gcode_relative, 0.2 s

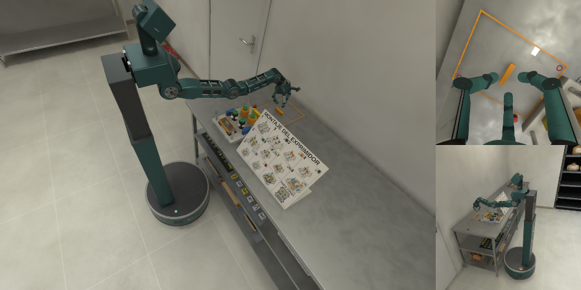R 773 -88 100, 15 -15 -98, -99 -9 -14, 41, tips 0 -29 152, 25 14 153, -25 15 152. Base. Camera -99 -847 1005, 29 54 -79, 90 -44 3

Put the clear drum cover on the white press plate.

G91 G1 X0.0 Y0.0 Z0.0 A0.0 B0.0 C0.0 S41.6
